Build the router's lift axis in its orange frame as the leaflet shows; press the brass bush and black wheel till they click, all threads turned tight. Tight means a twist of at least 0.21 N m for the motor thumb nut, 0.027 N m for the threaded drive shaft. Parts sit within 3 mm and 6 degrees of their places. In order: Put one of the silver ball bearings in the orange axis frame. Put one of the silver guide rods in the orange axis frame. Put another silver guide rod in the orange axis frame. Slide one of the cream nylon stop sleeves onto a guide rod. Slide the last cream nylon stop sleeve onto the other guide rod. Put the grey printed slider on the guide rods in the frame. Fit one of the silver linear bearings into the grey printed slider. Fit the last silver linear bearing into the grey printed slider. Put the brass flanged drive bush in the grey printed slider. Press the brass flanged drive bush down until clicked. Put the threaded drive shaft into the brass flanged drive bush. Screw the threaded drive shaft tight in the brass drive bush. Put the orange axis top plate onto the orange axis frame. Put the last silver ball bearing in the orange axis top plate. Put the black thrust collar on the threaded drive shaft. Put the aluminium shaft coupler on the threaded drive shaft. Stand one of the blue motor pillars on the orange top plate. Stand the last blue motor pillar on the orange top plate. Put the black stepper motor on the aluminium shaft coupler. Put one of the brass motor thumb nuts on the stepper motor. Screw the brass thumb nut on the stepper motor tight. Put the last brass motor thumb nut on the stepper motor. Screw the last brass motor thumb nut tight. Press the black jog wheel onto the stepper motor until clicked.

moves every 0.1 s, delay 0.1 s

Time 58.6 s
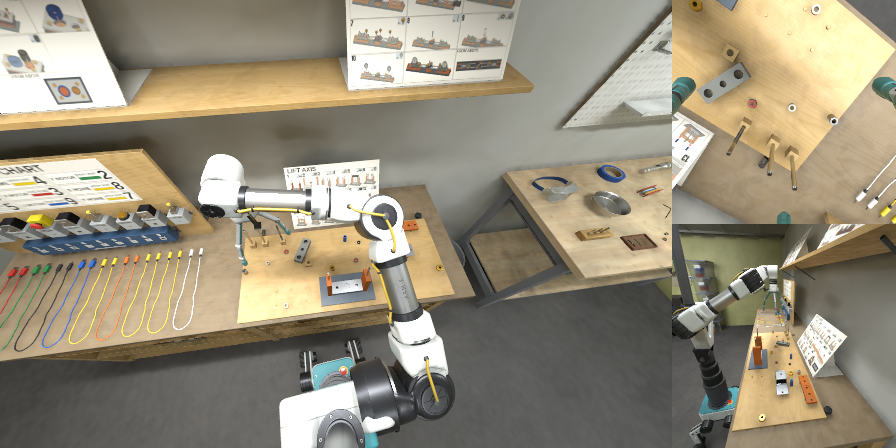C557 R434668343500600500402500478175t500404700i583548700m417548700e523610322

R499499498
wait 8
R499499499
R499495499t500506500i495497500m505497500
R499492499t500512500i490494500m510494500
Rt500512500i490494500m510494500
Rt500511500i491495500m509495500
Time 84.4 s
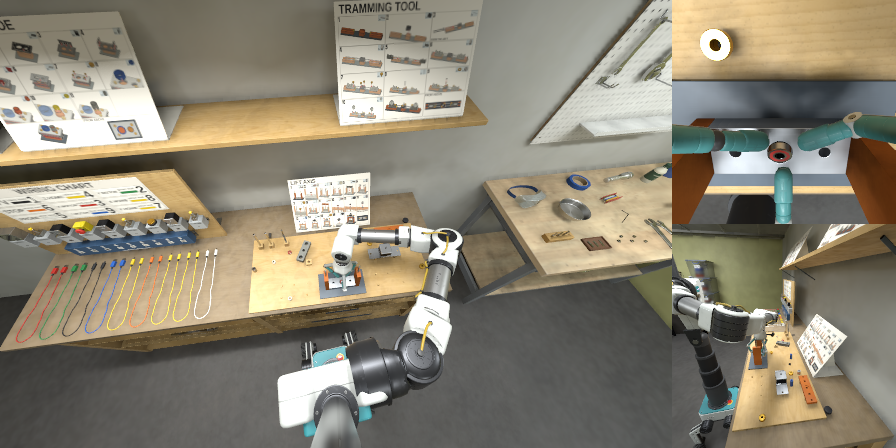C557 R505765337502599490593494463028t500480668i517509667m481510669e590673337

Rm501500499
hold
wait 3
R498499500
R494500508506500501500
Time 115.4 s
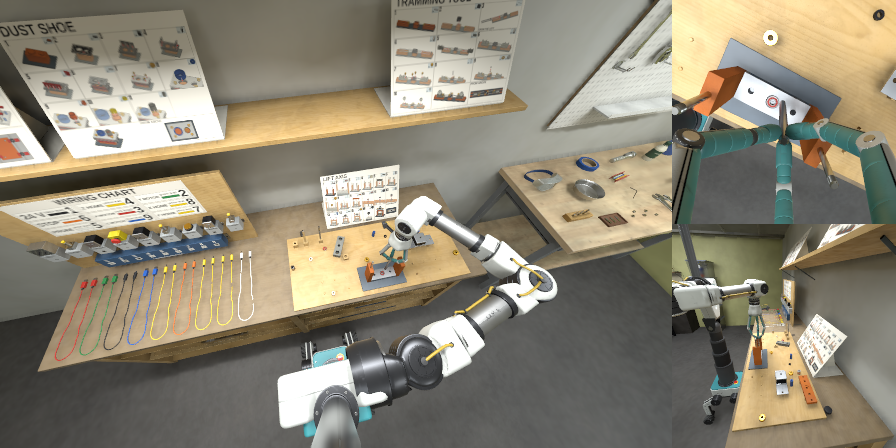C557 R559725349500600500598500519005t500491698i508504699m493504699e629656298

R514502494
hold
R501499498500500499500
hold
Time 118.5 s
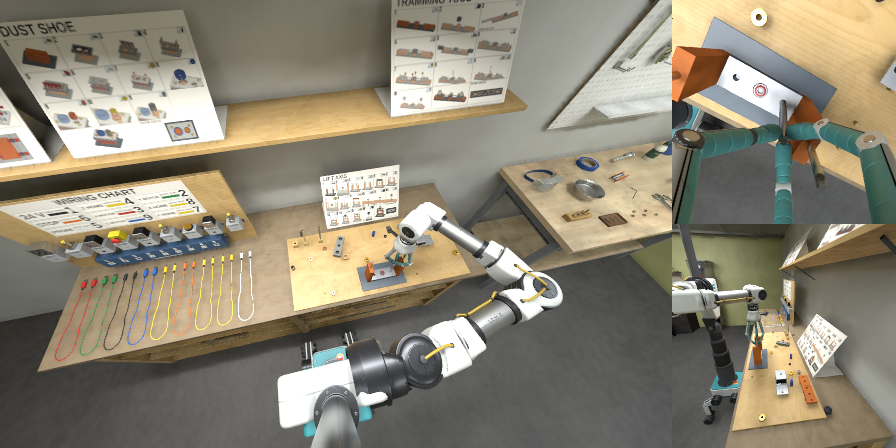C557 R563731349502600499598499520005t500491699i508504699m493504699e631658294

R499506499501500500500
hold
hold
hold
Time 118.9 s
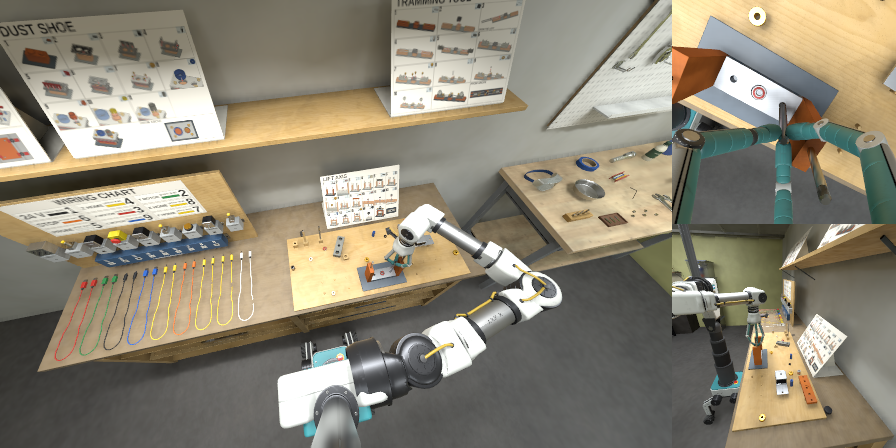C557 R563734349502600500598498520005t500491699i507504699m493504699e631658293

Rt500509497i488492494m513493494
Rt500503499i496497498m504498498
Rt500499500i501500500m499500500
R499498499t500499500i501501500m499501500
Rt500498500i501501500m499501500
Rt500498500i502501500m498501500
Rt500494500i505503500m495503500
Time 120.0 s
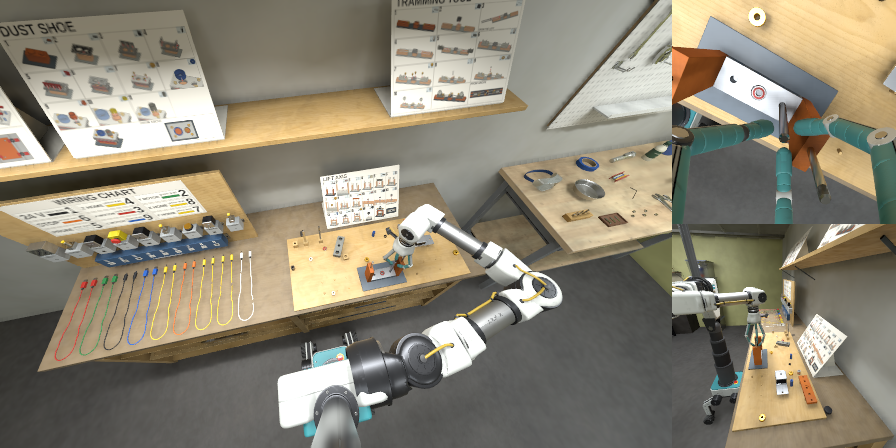C557 R563734349501600500598498520023t500482699i516509699m484509699e631658293

R498488499t500499500
R494477500
R483465505500502500500
R469460511500503500500
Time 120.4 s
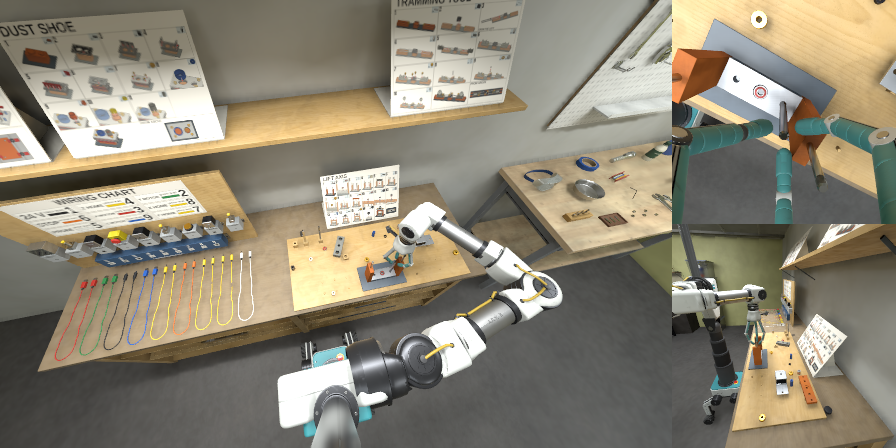C557 R562730349501600500598499520024t500481699i516509699m484509699e631658294

R451467518500506500500
R437481523500507500500
R428492526500508500500
R425498527500509500500
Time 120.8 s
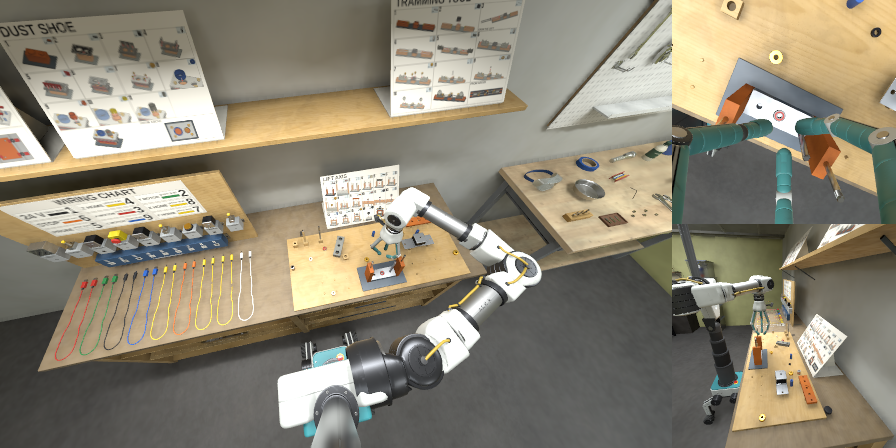C557 R546720355501600500599499514025t500481699i516509699m484509699e623656308

R425500527500509500500
R425501526501509501500
R425502526501509501500
R425502527501509501500
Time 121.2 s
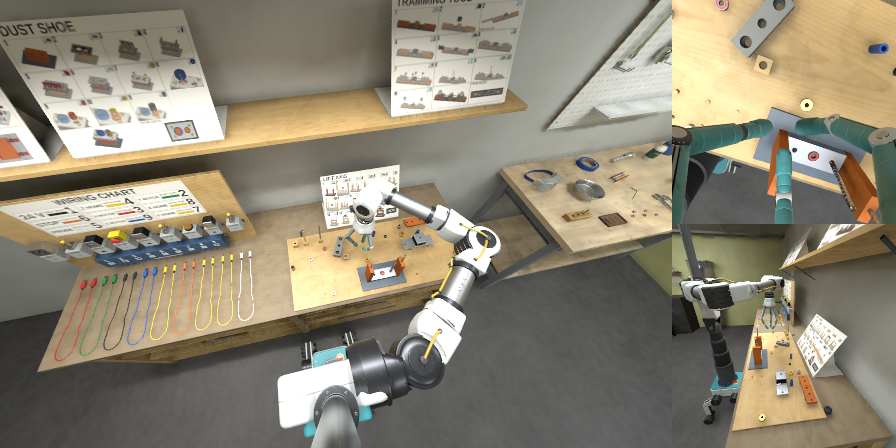C557 R522720365501600499600499503025t500481699i516509699m484509699e604656328

R425502527501509501500
R424501527501508501500e434487532
R425501527501508501500e433487527
R425500527502509500500e429489522
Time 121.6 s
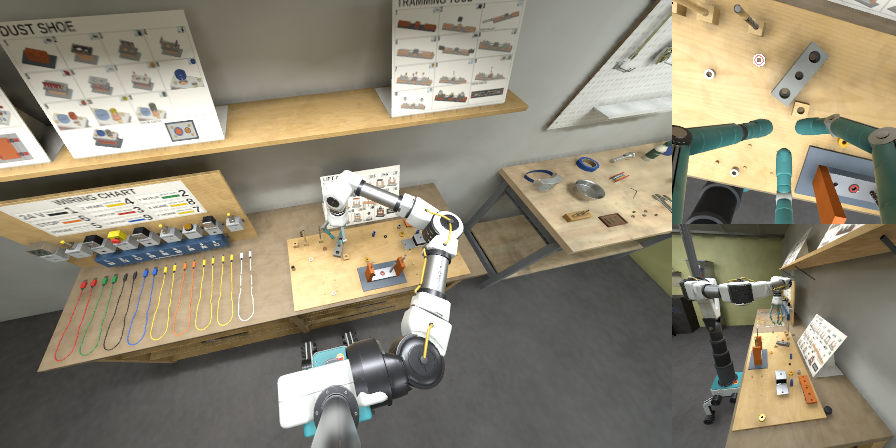C557 R497722374501600499600499493025t500481699i516509699m484509699e582656342

R426502527501509500500e428497518
R428501526501508501500
R435501523501507501500
R445501519502506501500
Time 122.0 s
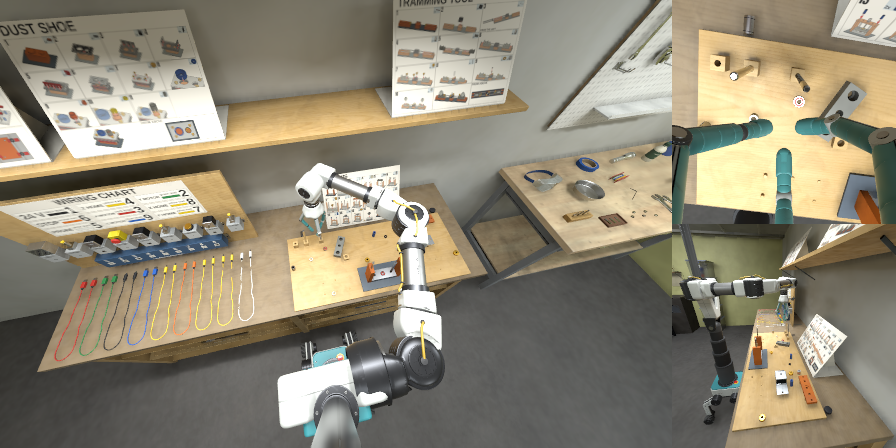C557 R473722383501600499599499483025t500481699i516509699m484509699e557652348

R459501514502505501500
R472500509
R484499505501502500500
R493499501501501500500
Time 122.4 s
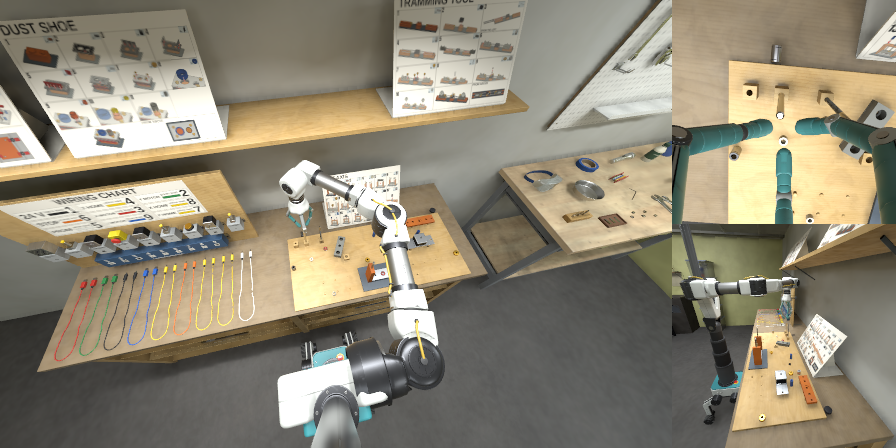C557 R460723388500600499598500478025t500481699i516509699m484509699e541653349

hold
hold
hold
R500508500
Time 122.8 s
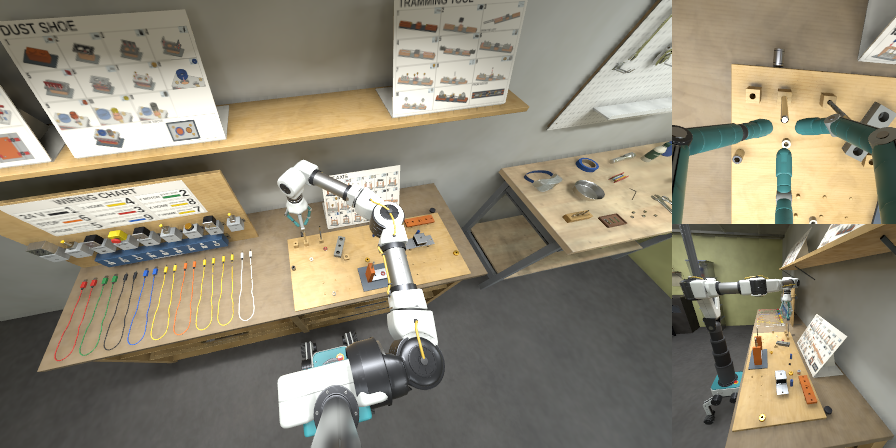C557 R459723389500600500597500477025t500481699i516509699m484509699e539653349

R500517501
R500526501
R499528500
R499526499
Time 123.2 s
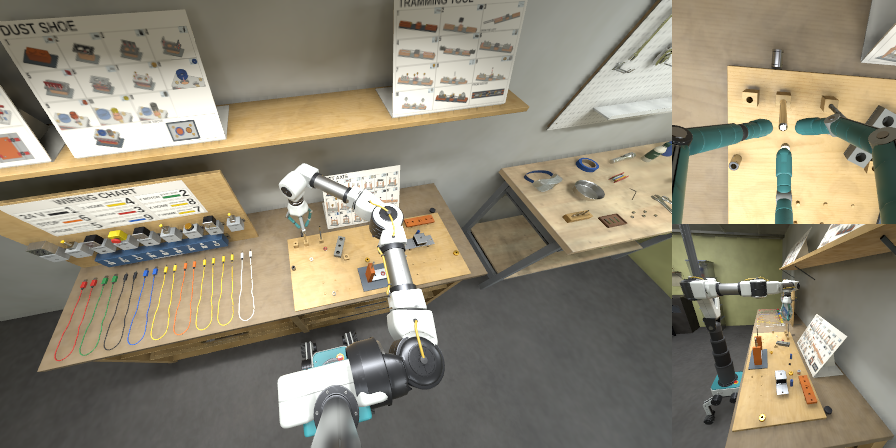C557 R459729389500600500597500477025t500481699i516509699m484509699e539655349

R499520498
R499512498
hold
hold
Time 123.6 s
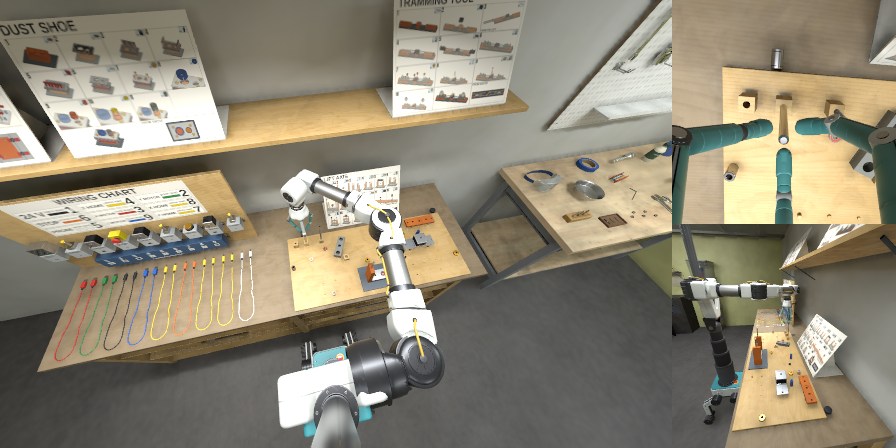C557 R459736389500600500597500477025t500481699i516509699m484509699e538659349

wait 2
Rt500504500i496498500m504498500
Rt500509500i492495500
Ri496498500m504498500
Rt500503500i496498500m504498500
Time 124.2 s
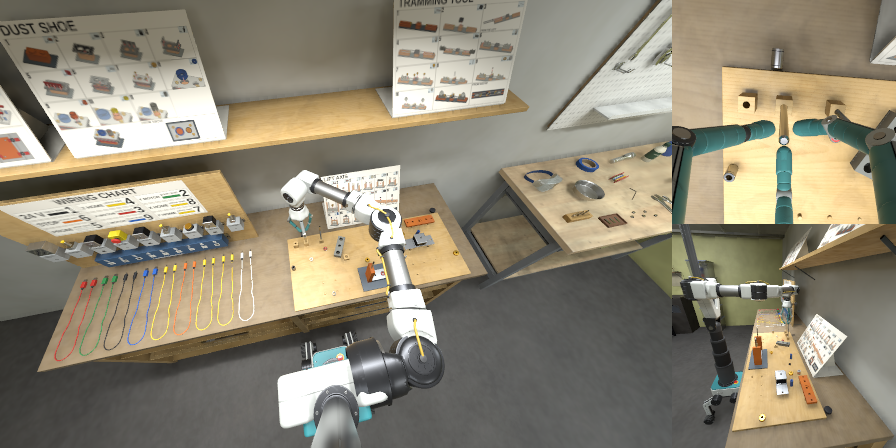C557 R459736389500600500597500477016t500486699i512507699m487508699e538659349

Rt500502500m504498500
Rt500501500i497498499m502499499
Rt500507498i492495497m507495497
Rt500511496i486492494m513492494
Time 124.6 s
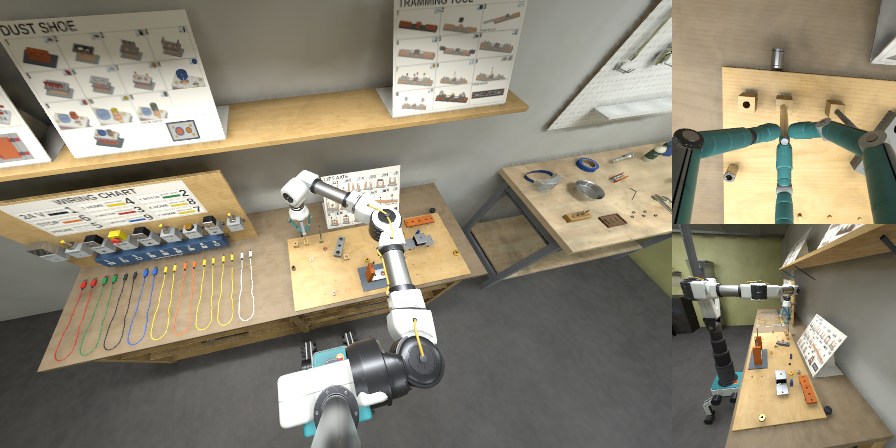C557 R459736389500600500597500477009t500490699i509505699m491506699e538659349

Rt500512495i485491493m515491493
hold
hold
R499486499
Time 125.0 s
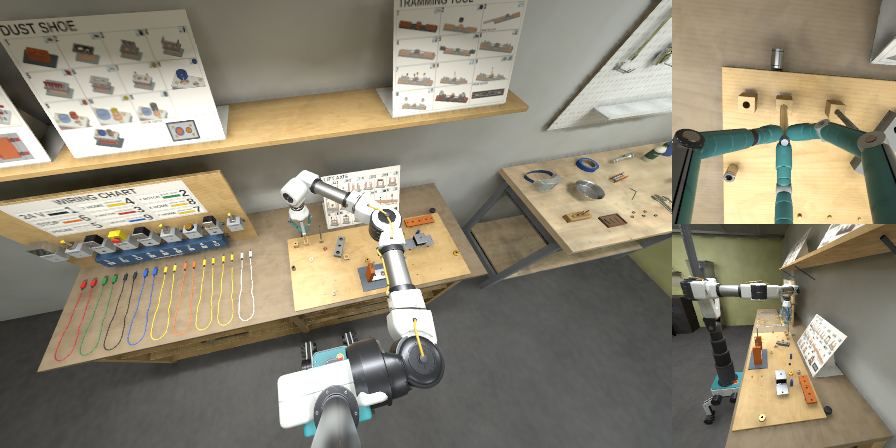C557 R459736389500600500597500477005t500492698i507505698m492505698e538659349

R500471499m515492494
R502452498
R506441496
R515435493500501500500
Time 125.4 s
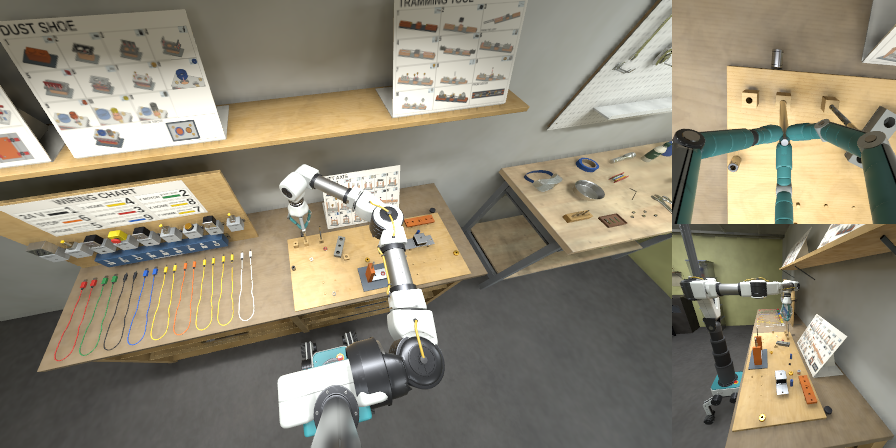C557 R459726389500600500597500477005t500492698i507505698m492505698e539656349

R527437489500503500500
R544446484500507500500
R560456479500512500500
R571470475499515500500
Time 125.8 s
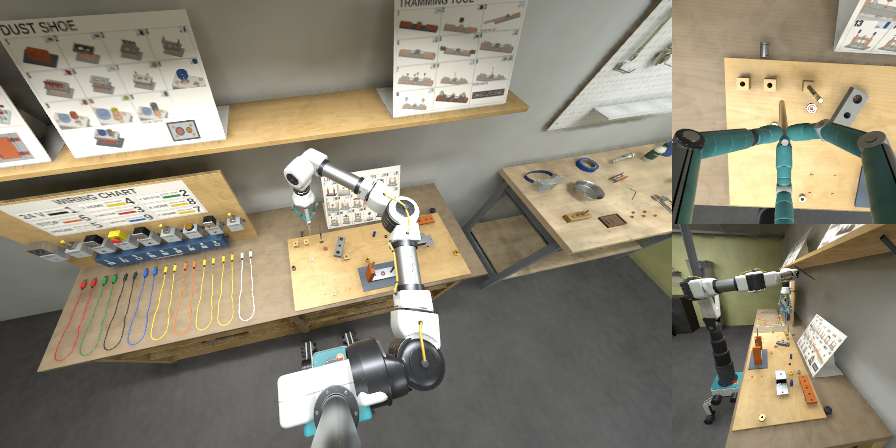C557 R470706386500600501596501473005t500492698i507505698m492505698e548646349

R577481472499515499500
R579489471499515499500
R580492471499514499500
R580492471499514499500
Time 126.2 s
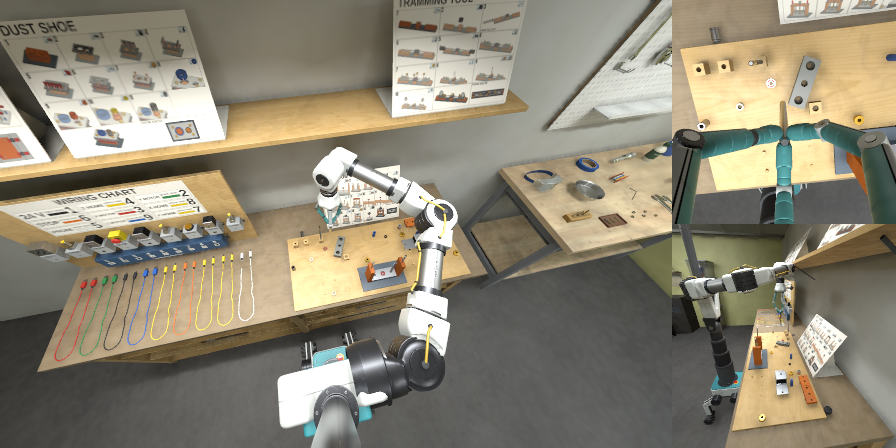C557 R495700378500600501590501456005t500492698i507505698m492505698e573643344

R580492470499514500500
R579492468499514499500e570504457
R577492464499514499500e568504451
R570492455499515499500
